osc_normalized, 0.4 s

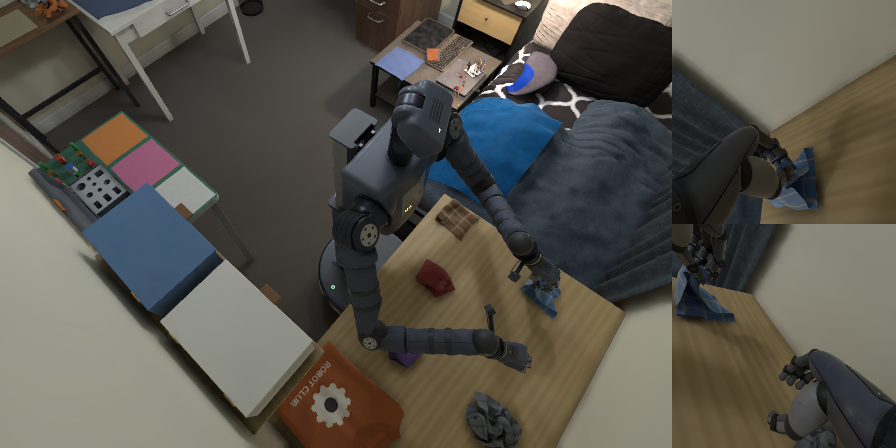R 622 -155 102, 12 6 -99, 88 45 14, 46, tips 15 16 124, 21 77 125, 4 77 125, -13 78 121, -28 79 109. L 603 105 117, 21 4 -98, -97 -13 -21, 0, tips 17 -45 121, 20 -59 125, 5 -58 125, -12 -53 122, -28 -55 109. Base. Camera 301 -566 1310, -29 33 -90, 79 62 -3

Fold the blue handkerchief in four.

[-0.119, 0.151, -0.016, -0.019, 0.023, 0.103, 0.04, 0.000, 0.000, 0.000, 0.000, 0.000, 0.000, 0.000, 0.000, 0.000, 0.000, 0.000, 0.000, 0.000, 0.000, 0.000, -0.113, 0.147, 0.184, -0.004, 0.007, -0.330, 1.00, 0.000, 0.000, 0.000, 0.000, 0.000, 0.000, 0.000, 0.000, 0.000, 0.000, 0.000, 0.000, 0.000, 0.000, 0.000, 0.000, 0.000, 0.000]
